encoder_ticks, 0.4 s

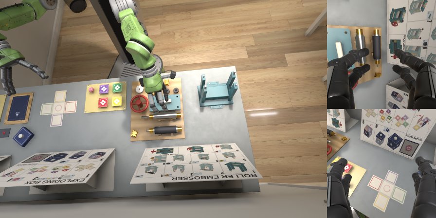R joints -2 -29 75 74 62 -95 77, 566 -46 266, 55 56 -62, 74 -67 5, 126, tips 18 -74 147, 18 74 147, -18 74 147, -18 -74 147. L joints 39 -27 83 57 150 99 -49, 475 518 198, 40 32 -86, 83 27 49, 47, tips 18 32 147, 18 -31 147, -18 -31 147, -18 32 146. Torso joints 753. Base. Camera 711 693 918, -29 -21 -94, -31 94 -12
2028,1714,2904,2888,2754,970,2929,126,18,-74,147,18,74,147,-18,74,147,-18,-74,147,2497,1744,2993,2698,3756,3177,1485,47,18,32,147,18,-31,147,-18,-31,147,-18,32,146,753,0,0,2048

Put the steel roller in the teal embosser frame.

2028,1714,2904,2888,2754,970,2929,126,18,-74,147,18,74,147,-18,74,147,-18,-74,147,2500,1832,2922,2588,3747,3202,1472,47,18,32,147,18,-31,146,-18,-31,146,-18,32,146,753,0,0,2048
